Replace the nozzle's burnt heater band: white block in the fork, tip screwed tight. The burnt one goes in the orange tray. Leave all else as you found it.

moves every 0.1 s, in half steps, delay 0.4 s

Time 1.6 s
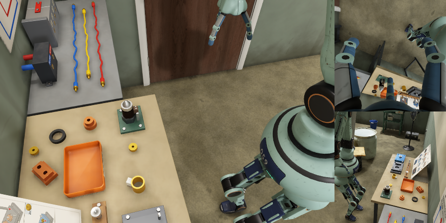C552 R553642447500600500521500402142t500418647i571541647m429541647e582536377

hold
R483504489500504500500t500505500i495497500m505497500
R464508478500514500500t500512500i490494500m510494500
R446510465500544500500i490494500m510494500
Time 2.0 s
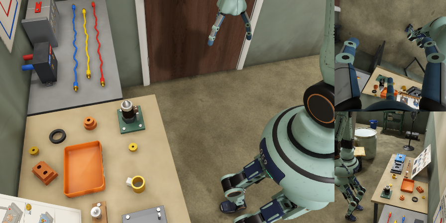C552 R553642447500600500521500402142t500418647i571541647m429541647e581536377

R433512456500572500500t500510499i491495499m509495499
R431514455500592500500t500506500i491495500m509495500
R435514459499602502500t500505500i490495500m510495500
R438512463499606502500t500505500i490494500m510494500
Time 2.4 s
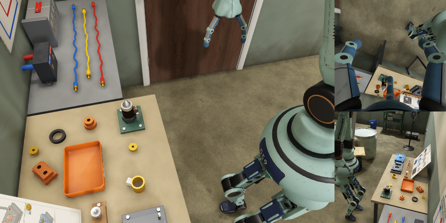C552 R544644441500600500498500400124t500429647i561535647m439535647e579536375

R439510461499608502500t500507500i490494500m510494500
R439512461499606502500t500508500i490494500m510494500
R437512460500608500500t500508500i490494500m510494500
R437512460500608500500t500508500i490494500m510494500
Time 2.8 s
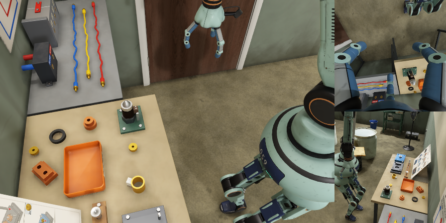C552 R529647432501600500429500430103t500437647i550529647m450529647e575538374

R439512461499606502500t500508500i490494500m510494500
R439512461499606502500t500509500i490495500m510495500
R439512461499608502500t500510500i495498500m505498500
R437512460499608502500t500512500i496498500m504498500
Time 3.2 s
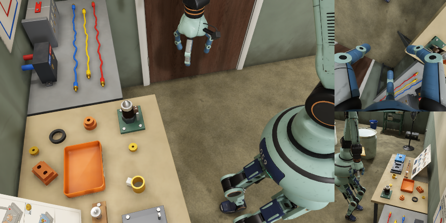C552 R516649424501600501400501503079t500446647i538522647m462522647e569540373

R439514461499606502500t500512500
R439512461499608502500t500508498i487492496m513492496
R439512461499608502500t500504500i499499500m501499500
R437512460502608501500
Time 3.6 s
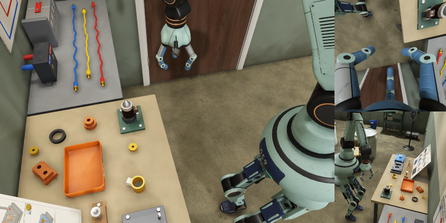C552 R504652416501600500426501567062t500457647i532519647m468519647e563543372

R437512460500608500500t500501501
R439512461499606502500
R439512461501606503500
R435514459501604503500
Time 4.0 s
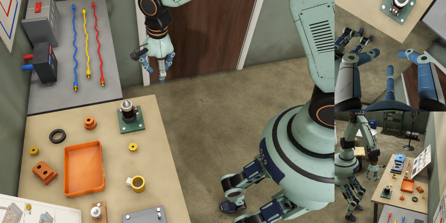C552 R488655407501600500508500600051t500465647i528516646m472516646e555547371

R434520458499598502500
R443528463500572500500
R454534471500542500500
R473532482499520502500
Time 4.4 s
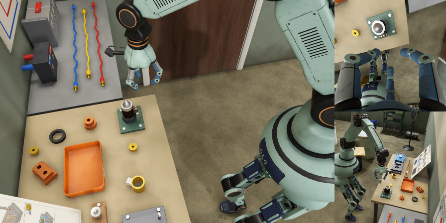C552 R474658398500600500577500564052t500466647i530517647m470517647e547553369

R488524492
R498512499
hold
hold
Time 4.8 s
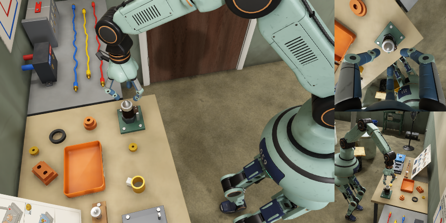C552 R466664393501600500591499541052t500466647i530517647m470517647e539560368

hold
R498518504
R496538504
R496546504500502500500
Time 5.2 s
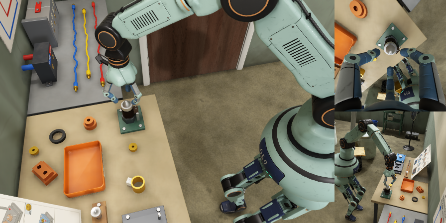C552 R466665392500600500591500540052t500466647i530517647m470517647e538561369

R498542504t500505500i495497500m505497500
R499534502
R500524500t500505500
Rt500505500i495497500m505497500
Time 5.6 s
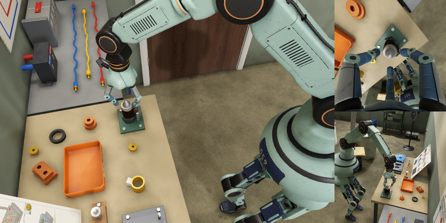C552 R465673393500600500592500540052t500466647i530517647m470517647e535564370

R500504500t500505500i495497500m505497500
R500500500t500505500i495497500m505497500
Rt500500499i495497500m501499500
Rt500507497i491495496m509495496
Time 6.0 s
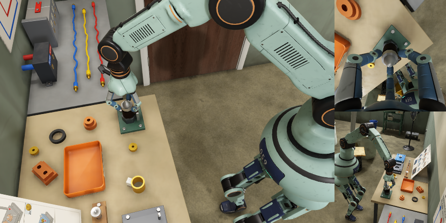C552 R465677393500600500592500540039t500472647i524514647m476514647e534566370

Rt500521490i475486485m526485485
R500500500500498500500t500527487i469482479m532482479
R500498500500484500500
R500498500500468500500i470483480
R501498498500448500500t500526487i469481478m533482478
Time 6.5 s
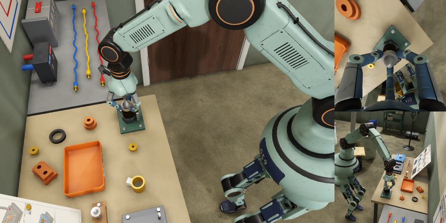C552 R465677393500600500592500540033t500474646i521512647m478512647e534566370

R499498497500426500500t500529484i468478474m537482473
R501498498500404500500t500532481i466473470m542483469
R501498498500388500500t500533480i468469469m545485467
R503498499500382500500
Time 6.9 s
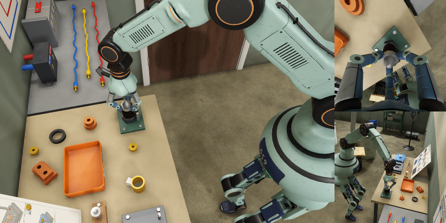C552 R465678394500600500580500560032t500475646i517515646m477508646e533566370

R503496499500382500500i468469469
R500498500500382500500
R500498500500382500500i464471467m542483468
R498498499499382502500
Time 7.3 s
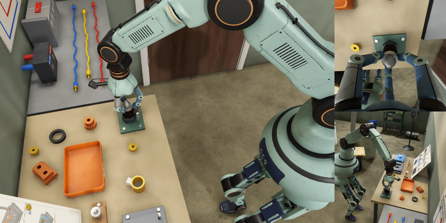C552 R465678393500600500515500599032t500476645i518515646m478509646e533567370

R498498499500382500500
R499498497500382500500
R499498497500384500500
R499498497500384500500
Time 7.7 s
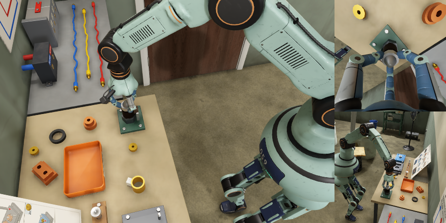C552 R465677394500600500424500565031t500476645i521513646m480511646e534566370

R501498498500382500500
R501498498500382500500
R501498498500382500500
R502498496501384498500
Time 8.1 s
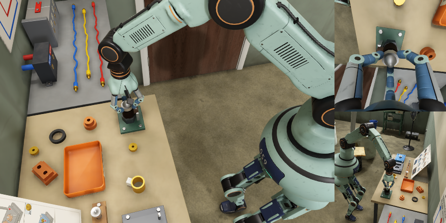C552 R465677394500600500401500483031t500476645i521512646m481512646e534566370

R504498497501382498500
R503498499500382500500
R503498499500382500500
R503498499502384501500
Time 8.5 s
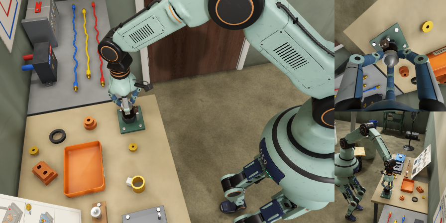C552 R465677393500600500442500419031t500476645i522512646m481512646e533566370

R504498502500382500500
R504498502500382500500
R504498502500392500500t500525487i468479477m531484479
R503498504500434500500t500509497i488491495m512494495
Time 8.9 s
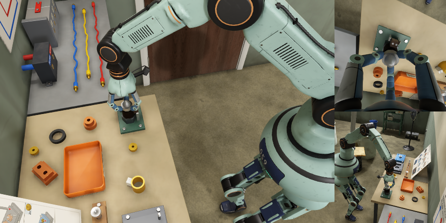C552 R465677393500600500537500407031t500476645i522512646m481512646e533566370

R501498503500480500500t500499500i501500500m499501500
R501498503499504502500t500497500i503501500m498502500
R501500503499516502500t500495500i504501500m497503500
R501500503500554500500t500493500i506502500m493504500
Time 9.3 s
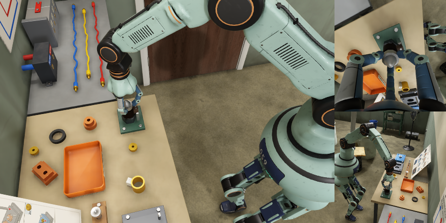C552 R465677393501600500584499446033t500475646i522513647m480512646e533566370

R500500500500594500500m493504500
R500500500500614500500t500498501i503502500m495502500
R500500500500616500500m498501500
R500500500501616498500
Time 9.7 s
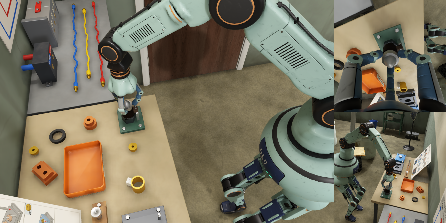C552 R465677393500600500565500424045t500469646i527515647m475515647e534566370

R500500500501616498500
R500500500500616500500m501499500
R500500500499614502500t500499500
R500500500500616500500
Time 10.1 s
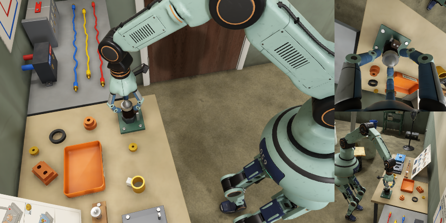C552 R465677393500600500483500401049t500468647i528516647m471517647e534566370

R500500500498616499500
R500500500500616500500
R500500500500614500500
R500500500500616500500
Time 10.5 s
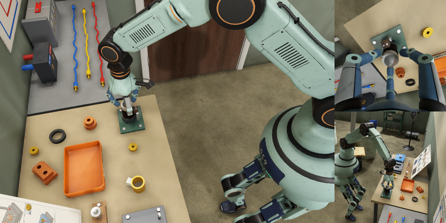C552 R465677393500600500414500450049t500467647i528516647m472516647e534566370

R500500500500616500500
R500500500500616500500
R500500500500616500500
R500500500500616500500
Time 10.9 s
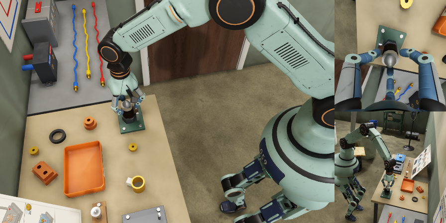C552 R465677393500600500403500524049t500467647i528516647m472516647e534566370

R500500500500614500500
R500500500499614502500
R500500500499616502500
R500500500500616500500
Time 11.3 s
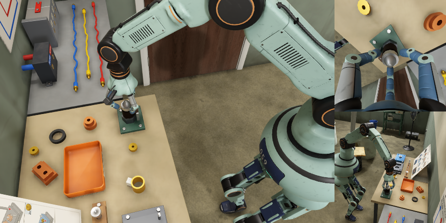C552 R465677393501600500457500590049t500467647i528516647m472516647e533566370

R500500500500618500500t500506500i495497500m504498500
R500500500500618500500
R500500500500608500500t500506500m504498500
R500500500500566500500t500506500i495497500m504497500
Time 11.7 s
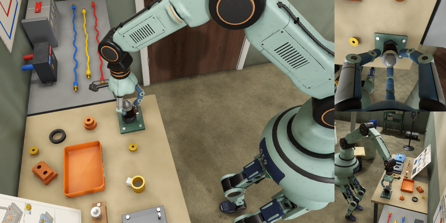C552 R465677393500600500541500591049t500467647i528516647m472516647e534566370

R500500500500524500500t500506500i495497500m504497500
Rt500501500i495497500m504497500
Rt500508497i491495496m509495496
R500500500500492500500t500521490i475486485m525486486
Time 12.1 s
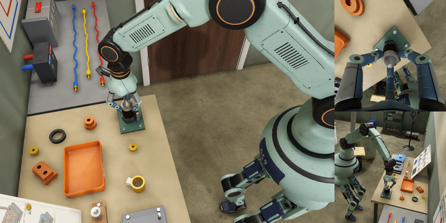C552 R465677393500600500591500541038t500474647i523513647m476514647e534566370

R500500500500450500500t500533480i462479470m537479471
R500500500500406500500t500535477i460477466m540477467
R500498500500388500500t500534479i461477468
R502498501500384500500i462476468m540478468
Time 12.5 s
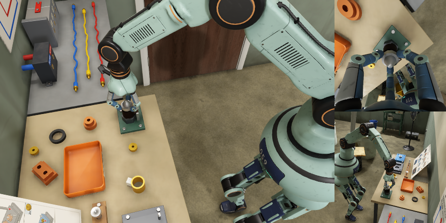C552 R465677393500600500591500541033t500475647i521512647m478512647e534566370

R502498501500382500500
R502498501500382500500
R502498501500384500500
R502498501500382500500
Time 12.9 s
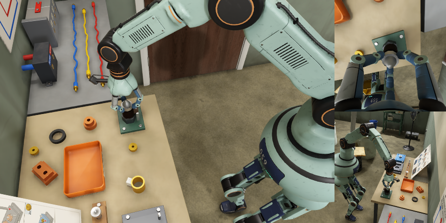C552 R465677393500600500535500594031t500477646i520513646m478512646e533566370

R501498503500382500500
R499498502500384500500
R499498502500384500500
R499498502500382500500
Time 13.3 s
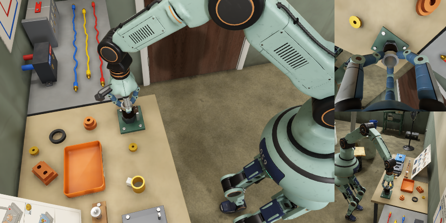C552 R465677393500600500450500586031t500477646i520513646m479512646e534566370

R499498502499382502500
R499498502499382502500
R499498502500382500500
R497498501500382500500
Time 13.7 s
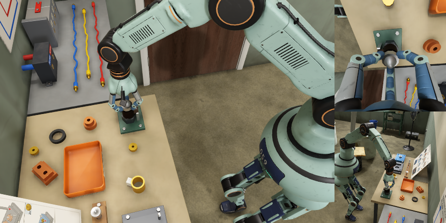C552 R465677393501600500401500516031t500477646i520512646m479512646e534566370

R498498499500382500500
R498498499502382501500
R498498499502382501500
R498498499500382500500
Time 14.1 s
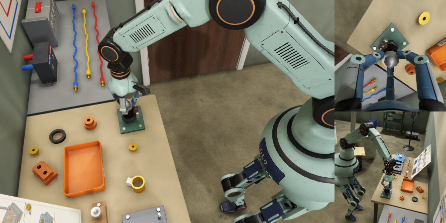C552 R465677393500600500433500426031t500477646i520512646m479512646e534566370

R498498499500382500500
R500498500500382500500
R501498498500382500500
R501498498500390500500t500526486i469480478m532482478
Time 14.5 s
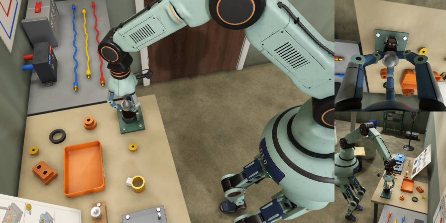C552 R465677393500600500515500401031t500477646i520512646m479512646e534566370

R501498498500436500500t500509496i488492495m512493495
Rt500499500i501500500m499500500
R501498498500502500500t500497500i502502500m498502500
R500500500500514500500t500496500i504503500m496503500
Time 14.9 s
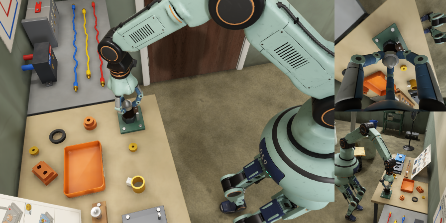C552 R465677393500600500582500443032t500477646i520512646m479512646e534566370

R500500500500554500500t500494500i506504500m494504500
R500500500500594500500t500494500i506503500m495503500
R500500500500612500500t500496500i504501500m497502500
R500500500500616500500
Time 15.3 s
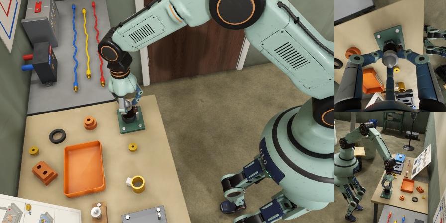C552 R465677393500600500582500442038t500473646i523514646m476514646e534566370

R500500500500616500500
R500500500500618500500
R500500500500618500500
R500500500500616500500
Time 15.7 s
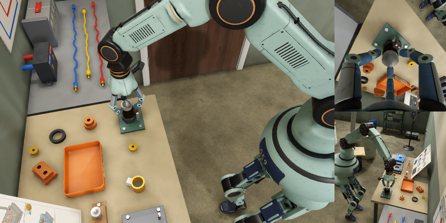C552 R465677393500600500517500402049t500467646i528516647m472516646e534566370

R500500500500616500500
R500500500498616499500
R500500500498616499500
R500500500500616500500
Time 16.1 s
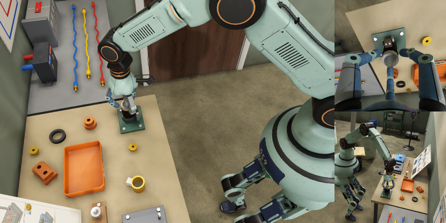C552 R465677393500600500435500424049t500467646i528516647m472517646e534566370

R500500500500616500500
R500500500500616500500
R499500502500616500500
R500500500500616500500
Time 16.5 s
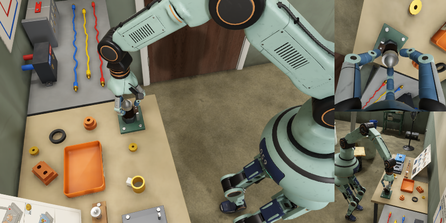C552 R465677393500600500400500502049t500467646i528516647m472517646e534566370

R500500500500614500500
R500500500500614500500
R500500500500616500500
R500500500500618500500
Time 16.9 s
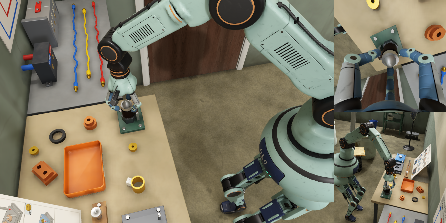C552 R465677393500600500438500578049t500467646i528516647m472517646e534566370

R500500500500618500500
R500500500500616500500t500504500i496498500m504498500
R500500500500614500500
R500500500500608500500t500504500i496498500m504498500
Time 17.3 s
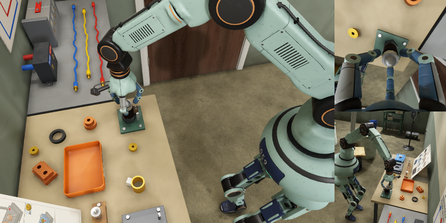C552 R465677393500600500531500595049t500467646i528516647m472517646e534566370

R500500500500568500500t500504500i496498500m504498500
R500500500500524500500t500504500i496498500m504498500
Rt500504500i496498500m504497500
Rt500499500i496498500m504497500
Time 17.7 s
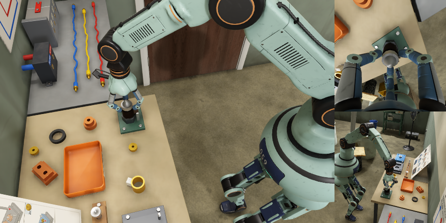C552 R465677393500600500590500544041t500472646i525514647m475515646e534566370

R500500500500492500500t500507497i490494496m510494496
R500500500502450501500t500521490i474485484m525485485
R500500500502406501500t500533482i462478470m538479471
R500498500500386500500t500534480i461477468m540478468
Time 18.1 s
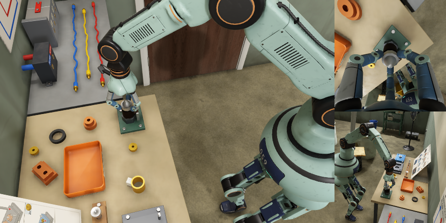C552 R465677393500600500592500540036t500473647i522513647m478513647e534566370

R500498500500382500500
R500498500500382500500t500532481
R500498500500384500500i463476469m539479469
R500498500500382500500
